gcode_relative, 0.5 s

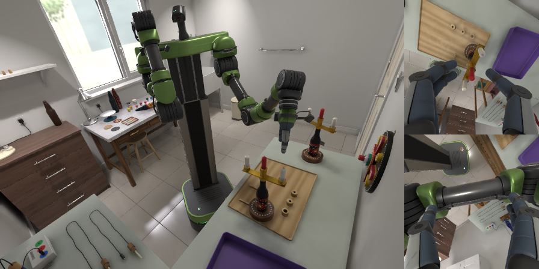R 276 -198 1448, 0 0 -100, 100 0 0, 126, tips 0 -75 146, 12 74 147, -12 74 147. L 707 197 1204, -1 1 -100, 80 -60 -2, 52, tips 0 35 146, 12 -34 146, -12 -34 146. Base. Camera 1209 -219 1662, -83 17 -53, 28 95 -13

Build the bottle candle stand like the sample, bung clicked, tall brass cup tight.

T1 G91 G1 X-0.2 Y0.1 Z0.0
T2 G91 G1 X1.9 Y5.2 Z0.6 A-0.3 B-0.1 C-0.9 S52.6
